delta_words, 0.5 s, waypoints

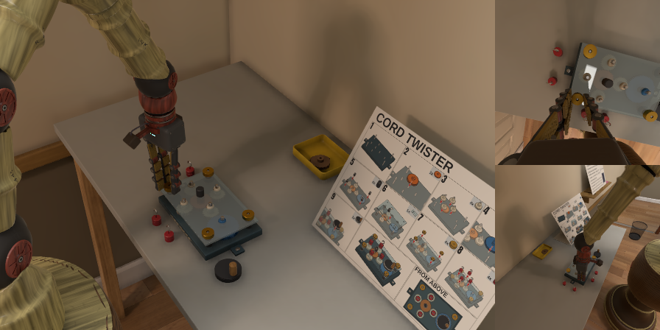R -185 966 1110, 1 100 1, 76 0 -65, 24. Base. Camera 1034, -1 64 77, 100 1 0

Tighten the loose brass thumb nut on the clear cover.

R left 1 down 1 tipaway 1 cw 62 tipleft 1 close 24 B500500500
